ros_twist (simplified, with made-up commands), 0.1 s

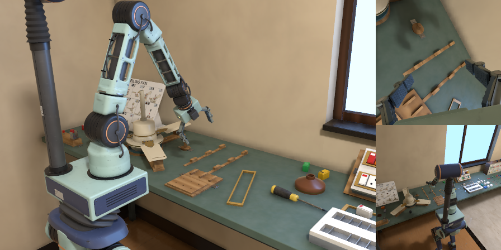R 542 59 151, 57 11 -81, 80 -28 53, 132. Base. Camera -609 -947 689, 70 65 -31, 67 -74 -3

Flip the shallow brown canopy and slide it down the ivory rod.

twist: {linear: {x: 0.050, y: -0.265, z: -0.039}, angular: {x: -0.77, y: -0.09, z: 0.23}}
gripper: {position: 0.132}
cmd_vel: {linear: {x: 0.000, y: 0.000}, angular: {z: 0.00}}
